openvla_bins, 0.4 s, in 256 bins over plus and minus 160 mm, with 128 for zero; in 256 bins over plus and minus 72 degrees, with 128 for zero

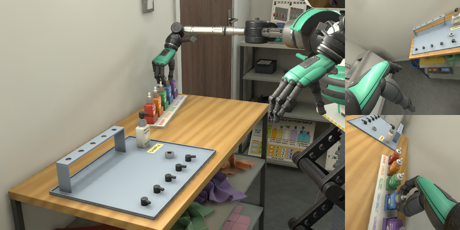R -27 -140 1926, 5 93 35, -66 29 -69, 23, tips 15 26 124, 24 65 125, 7 65 126, -10 40 65, -21 39 58. L 283 -6 1042, 3 94 35, 99 -9 14, 96, tips 15 12 123, 21 -106 124, 4 -106 125, -13 -107 122, -28 -104 102. Base. Camera 636, -3 -94 -34

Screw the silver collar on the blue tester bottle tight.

129 128 127 130 192 152 20 129 129 127 128 126 127 128 127 128 128 128 126 128 129 126 128 128 128 128 128 128 255 128 128 128 128 128 128 128 128 128 128 128 128 128 128 128 128 128 128
